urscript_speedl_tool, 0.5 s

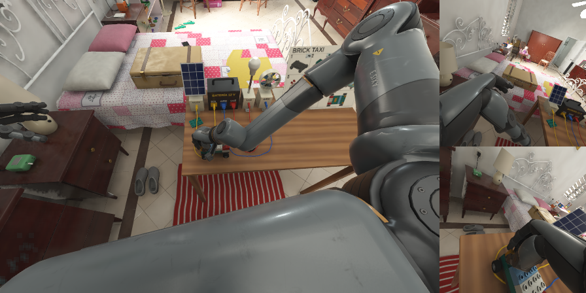R -77 557 318, -9 100 -1, -76 -6 65, 6, tips 17 35 123, 25 59 124, 6 56 124, -14 43 56. L -473 309 254, 70 59 41, 51 -1 -86, 96, tips 17 13 122, 29 -106 123, 6 -107 125, -18 -107 121. Camera 634, 0 86 50, 100 0 0

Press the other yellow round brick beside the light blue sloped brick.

speedl(in_tool([0.000, -0.001, 0.005, 0.00, 0.00, 0.00]), a=5) # right
rq_move(255) # right
set_thumb([0.000, 0.000, 0.000]) # right
set_index([0.000, 0.000, 0.000]) # right
set_middle([0.000, 0.000, 0.000]) # right
set_ring([0.000, 0.000, 0.000]) # right
speedl(in_tool([0.000, 0.000, 0.000, 0.00, 0.00, 0.00]), a=5) # left
rq_move(0) # left
set_thumb([0.000, 0.000, 0.000]) # left
set_index([0.000, 0.000, 0.000]) # left
set_middle([0.000, 0.000, 0.000]) # left
set_ring([0.000, 0.000, 0.000]) # left
